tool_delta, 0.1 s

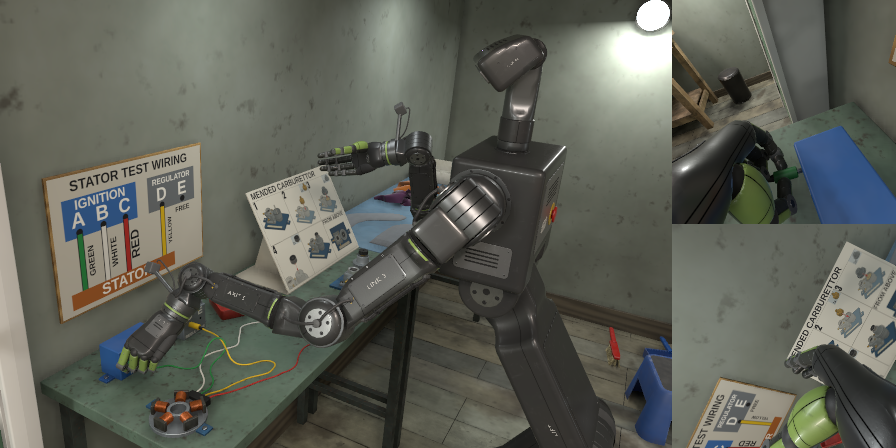R 0 323 1360, -95 7 -30, -26 36 90, 96, tips 15 -12 123, 21 106 124, 4 106 125, -13 107 122, -28 104 102. L -371 701 975, -32 94 14, 42 1 91, 1, tips 16 -35 106, 19 -57 108, 7 -45 63, -10 -43 57, -22 -42 51. Base. Camera 1511, 2 35 94, 100 -6 0

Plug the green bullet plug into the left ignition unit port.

R500500500500500500500 L502501504500500500499t505478487i504521485m500500502r500500500l501500501 B500500500
